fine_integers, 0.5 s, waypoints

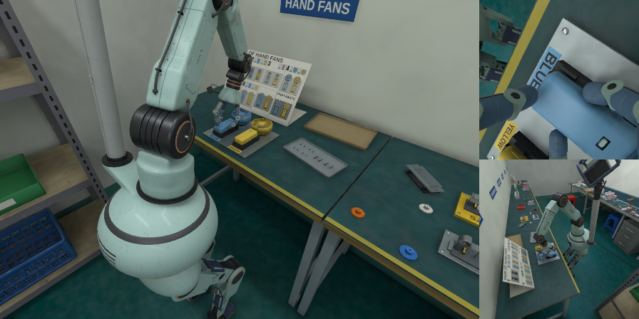R 322 183 57, -43 -1 -91, 91 1 -43, 47, tips 0 -29 146, 29 16 147, -28 15 147. Base. Camera -263 -483 572, 56 54 -63, 70 -72 0
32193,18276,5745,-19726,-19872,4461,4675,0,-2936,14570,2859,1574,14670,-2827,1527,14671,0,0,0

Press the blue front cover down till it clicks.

32192,18275,6094,-19726,-19872,4463,3175,0,-2950,14595,2422,1434,14583,-2380,1405,14584,-1,7,0
